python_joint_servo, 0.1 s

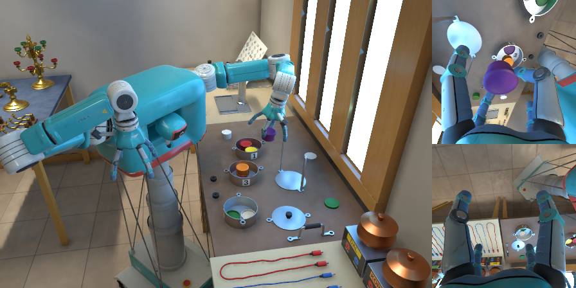R joints 91 86 -49 124 123 -107 -24, 315 -301 1162, 0 0 -100, 0 100 0, 126, tips 0 -73 123, 72 0 123, 0 72 123, -72 0 123. L joints 81 66 -60 107 -67 103 -16, 390 253 1050, -24 -5 -97, 21 -98 0, 49, tips 0 31 122, 75 0 122, 0 -32 123, -76 0 122. Torso joints 438. Base. Camera 1061 -754 1761, -58 61 -54, 74 67 -3
right.servo_j([1.593, 1.498, -0.862, 2.157, 2.154, -1.867, -0.411])
right.gripper.move(0.126)
right.move_thumb(0.000, -0.073, 0.123)
right.move_index(0.072, 0.000, 0.123)
right.move_middle(0.000, 0.072, 0.123)
right.move_ring(-0.072, 0.000, 0.123)
left.servo_j([1.416, 1.159, -1.049, 1.875, -1.172, 1.793, -0.282])
left.gripper.move(0.049)
left.move_thumb(0.000, 0.031, 0.122)
left.move_index(0.075, 0.000, 0.122)
left.move_middle(0.000, -0.032, 0.123)
left.move_ring(-0.076, 0.000, 0.122)
torso.move(0.438)
base.move(0.000, 0.000, 0.000)

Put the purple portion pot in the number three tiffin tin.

right.servo_j([1.592, 1.498, -0.863, 2.158, 2.153, -1.866, -0.412])
left.servo_j([1.479, 1.146, -1.110, 1.980, -1.151, 1.787, -0.476])
left.gripper.move(0.034)
left.move_thumb(0.000, 0.018, 0.118)
left.move_middle(0.000, -0.012, 0.115)
base.move(0.000, 0.000, 0.001)
